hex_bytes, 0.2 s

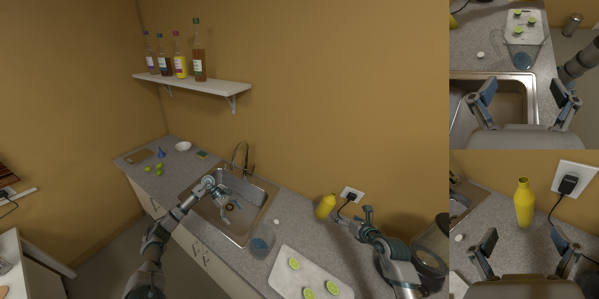R 562 668 405, 6 53 84, 100 0 -8, 96. L 53 696 425, 65 57 -50, -62 1 -79, 96. Base. Camera 1753, 0 57 82, 100 0 0

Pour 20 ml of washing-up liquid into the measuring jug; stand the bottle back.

done
